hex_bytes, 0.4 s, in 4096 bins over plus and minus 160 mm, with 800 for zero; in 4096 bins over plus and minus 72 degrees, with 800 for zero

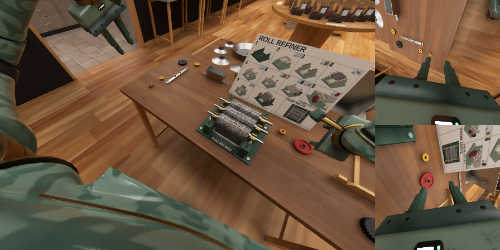R 442 358 209, 42 75 51, 47 -66 59, 55. L -195 173 425, 14 93 33, -60 34 -72, 34. Base. Camera 1317, 0 82 58, 100 0 0

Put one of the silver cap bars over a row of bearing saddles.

77F79792A80080080080E800800800800800800B1E800800800
